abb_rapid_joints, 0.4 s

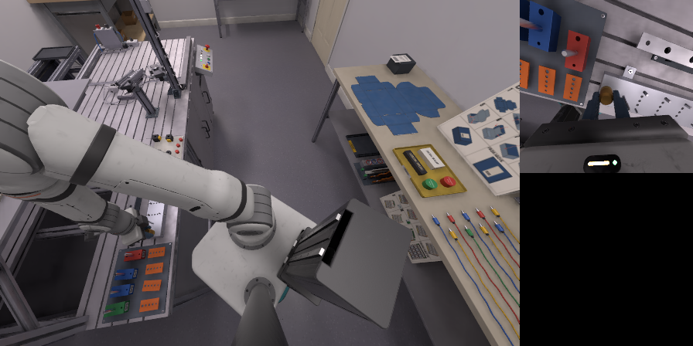R joints -37 31 129 -1 19 152, 379 237 52, 0 -1 -100, 91 -42 0, 24. Torso joints 517. Base. Camera -39 96 734, 28 -40 -87, -82 -57 0
MoveAbsJ [-36.7,31.5,129.4,-0.8,19.3,152.1], vmax, fine, tool0;
g_MoveTo 23.7;
Set_torso [516.6];
Set_base [0.0,0.0,0.0];

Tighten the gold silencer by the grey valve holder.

MoveAbsJ [-36.7,31.5,129.5,-0.8,19.0,152.8], vmax, fine, tool0;
g_MoveTo 38.7;
Set_base [-0.2,0.0,0.0];
